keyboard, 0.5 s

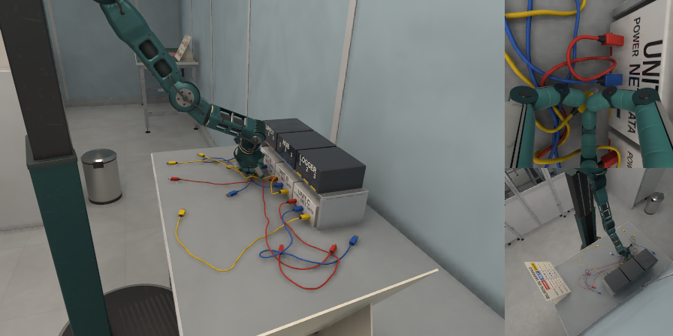R 43 583 1209, 36 80 47, 93 -30 -20, 6, tips 0 -14 137, 5 3 133, -12 7 137. Base. Camera 596, 1 42 91, 100 -3 0

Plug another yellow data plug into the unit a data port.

> a5 r12 s4 x6 thumb 0 3 -2 index -4 -2 -2 middle 4 -3 -2
